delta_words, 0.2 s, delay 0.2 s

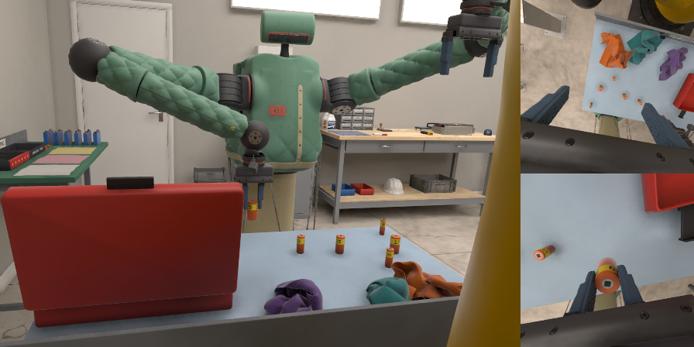R -9 355 1119, 1 100 0, -98 1 -21, 32. L 487 -49 950, 0 100 0, -97 0 -22, 110. Base. Camera 504, 1 22 97, 100 -4 0

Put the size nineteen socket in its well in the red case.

R left 89 up 2 near 44 tipaway 0 close 31 L left 2 tipaway 0 B500500500
